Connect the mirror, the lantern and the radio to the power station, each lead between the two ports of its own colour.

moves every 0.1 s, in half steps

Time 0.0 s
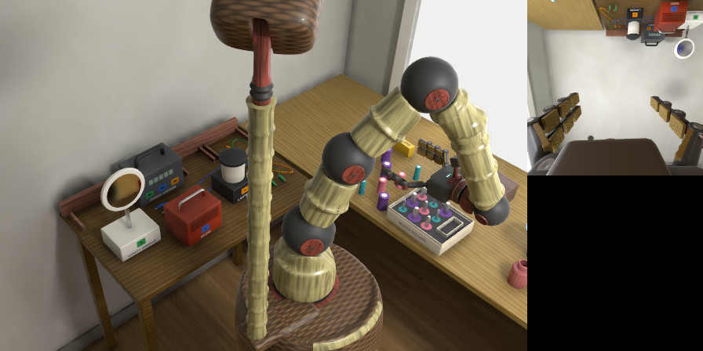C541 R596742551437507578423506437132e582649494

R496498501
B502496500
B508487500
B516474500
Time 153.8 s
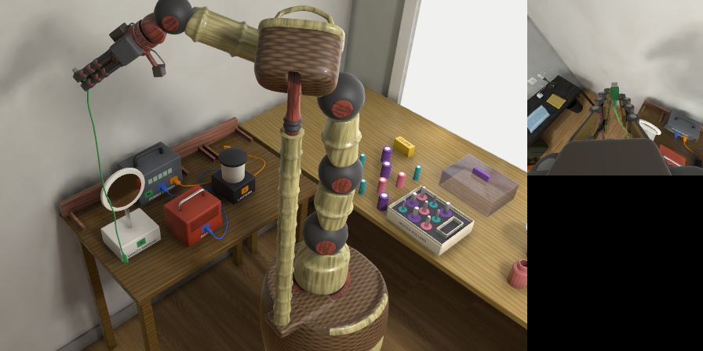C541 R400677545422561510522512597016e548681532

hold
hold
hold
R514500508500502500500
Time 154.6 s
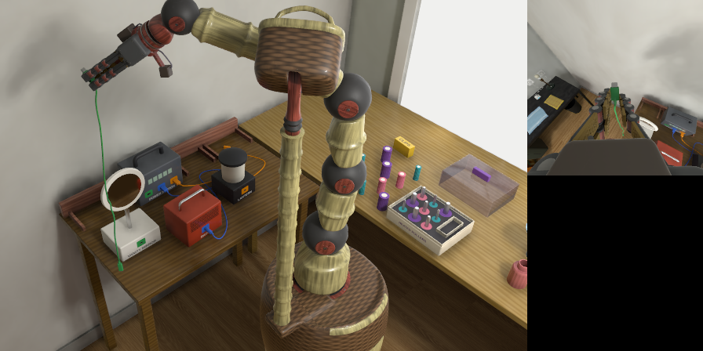C541 R404680549423562512526513596016e552681532

R531522525498510498500
R531528523498508498500
R532534521495508497500
R532550519493510495500
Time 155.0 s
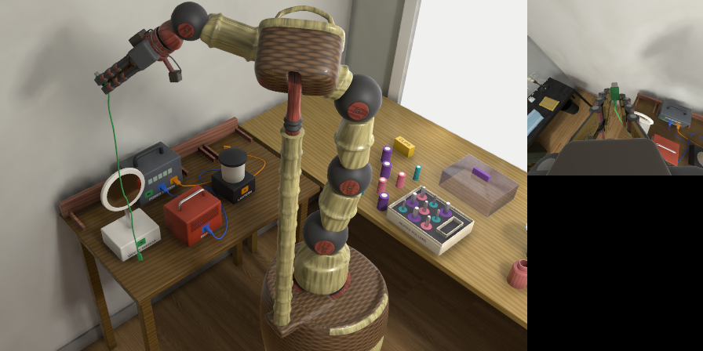C541 R410686554425564515532515594016e559682531

R531562515491512496500
R532574508489512496500
R538580505487514494500
R540586505487514494500
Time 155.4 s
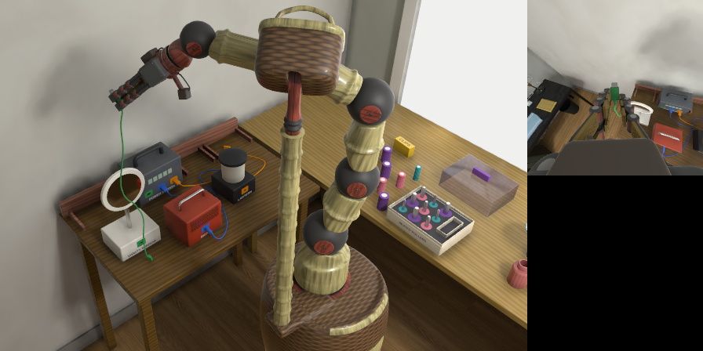C541 R416701556428567517540521589016e566683529

R540586507487514496500
R540586507487514494500
R538582505486514492500
R532574506489514494500
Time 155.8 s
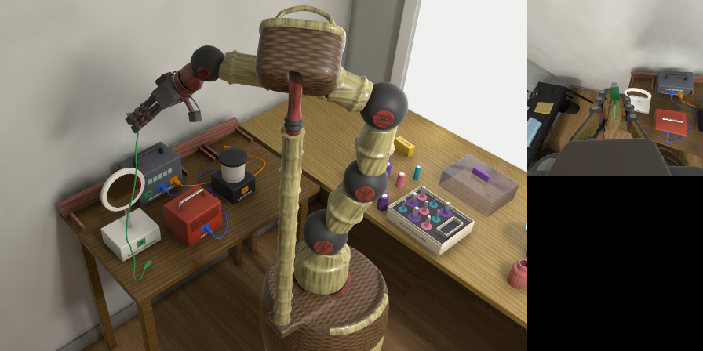C541 R423719558432571517549528582016e573685528

R527562505491512496500
R519536503
R510510500498502498500
hold
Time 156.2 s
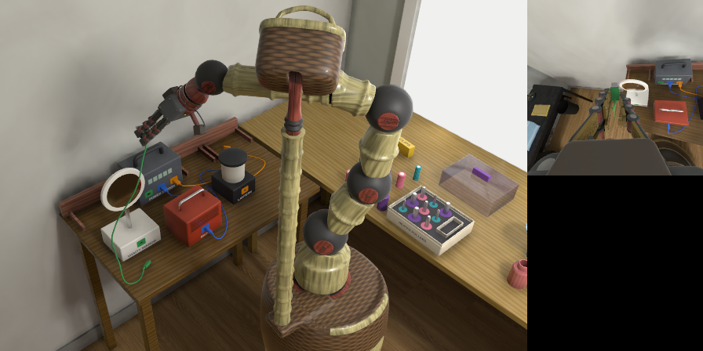C541 R427729559434573518554530578016e575686527

hold
hold
hold
hold
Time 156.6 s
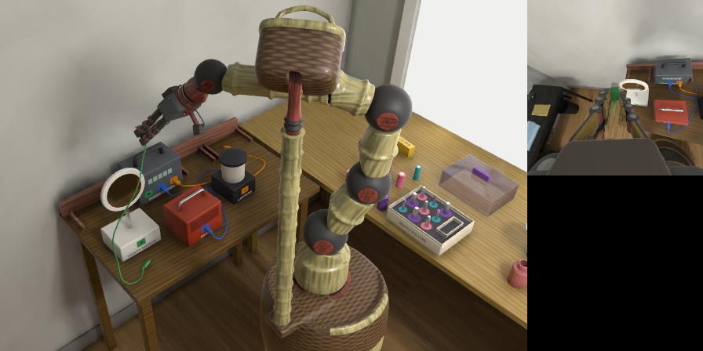C541 R426728559434573518554530578016e575686527

hold
hold
hold
hold
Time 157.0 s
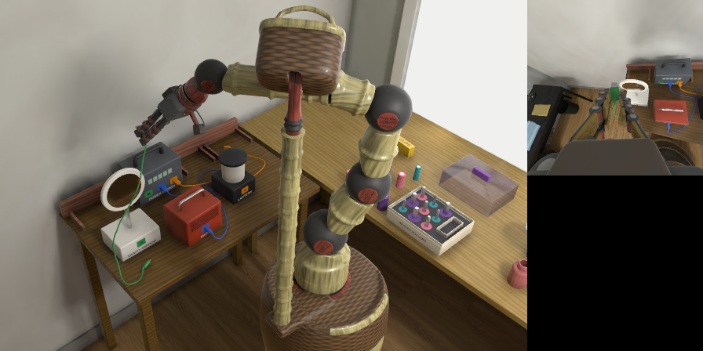C541 R427728559434573518554530578016e575686527

hold
R524492510494510499500
R547488522489518496500
R562486527487522496500
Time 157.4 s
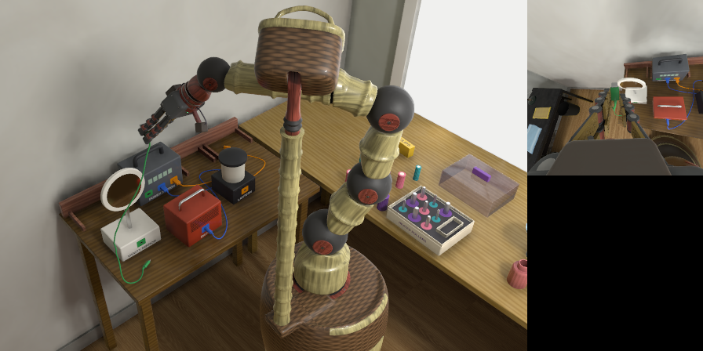C541 R430728561436575519559533574016e577686526

R562490529489522496500
R556498530489524494500
R555504533489524494500
R553512535491522494500
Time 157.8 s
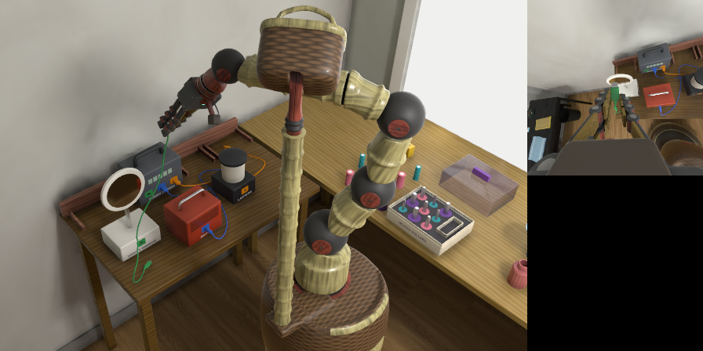C541 R442727567441578522571537560016e582688522

R553516535493522493500
R551516534493522493500
R544516531493520495500
R528512521
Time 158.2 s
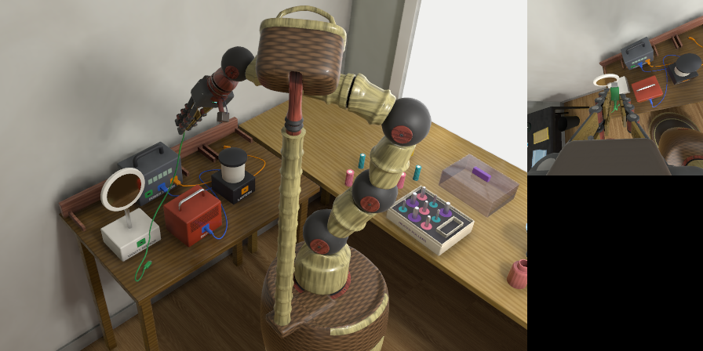C541 R452731574448581525580537547016e584689518

R514504508500504498500
hold
hold
hold
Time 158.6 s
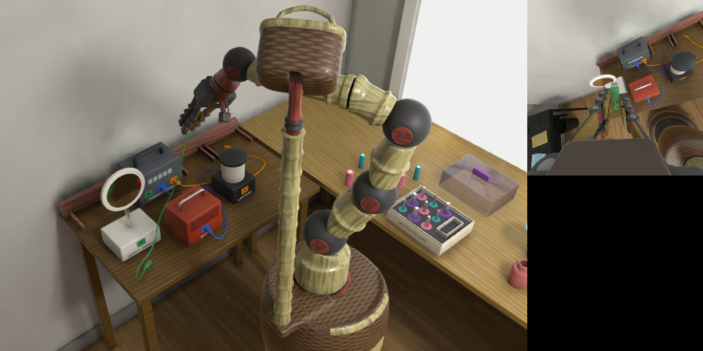C541 R453732575449582526581536545016e584689517

hold
hold
hold
hold
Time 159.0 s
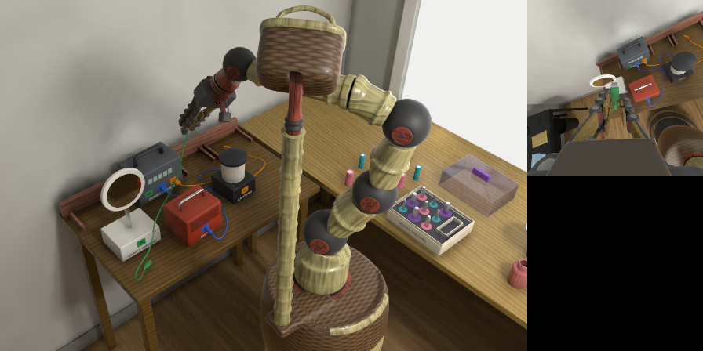C541 R453732575449582526581536545016e584689517

hold
hold
hold
hold
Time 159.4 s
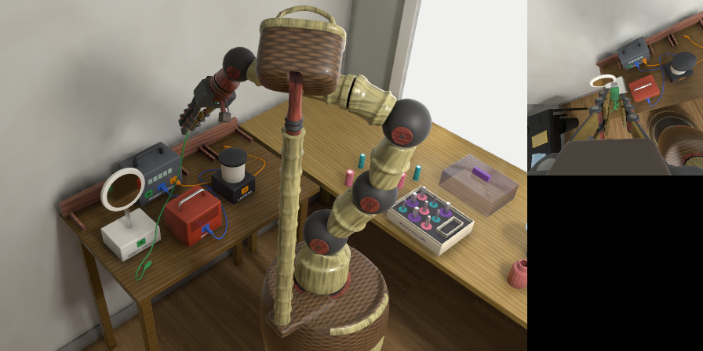C541 R453732575449582526581536545016e584689517

R502522500
R500550500500498500500
R496574501502496500500
R494578501502496500500
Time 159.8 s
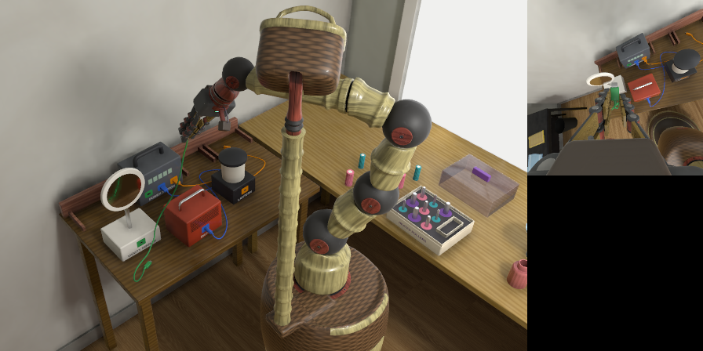C541 R452741575449582526581536547016e584689517

R488582502502494500500
R483578505500494500500
R477578510500492498500
R473574517499490496500
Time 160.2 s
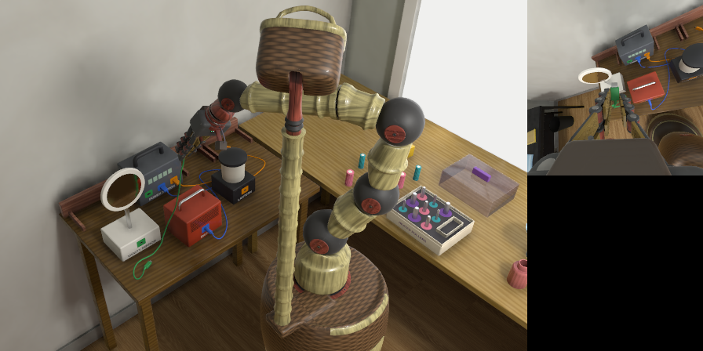C541 R448758576449582524579535550016e579689519

R468572524497488496500
R465566529497488496500
R462560535497488494500
R462556539497490492500
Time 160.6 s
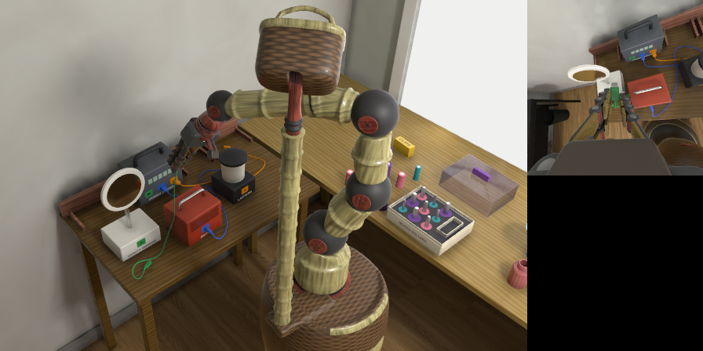C541 R440773582450585518576533556016e564686524

R463550543495490493500
R467544541495490495500
R480524526
R496506509
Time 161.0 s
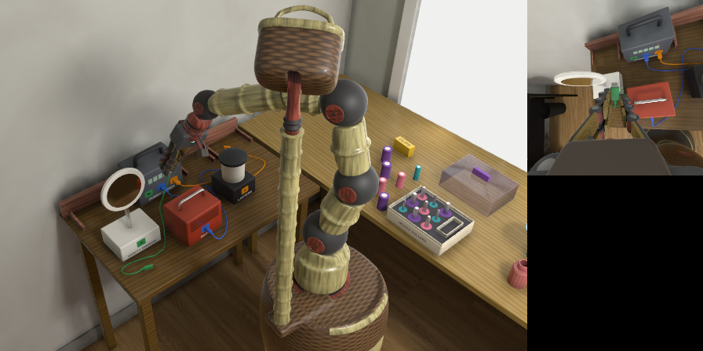C541 R433782590453588511574531560016e550685531

hold
hold
hold
hold
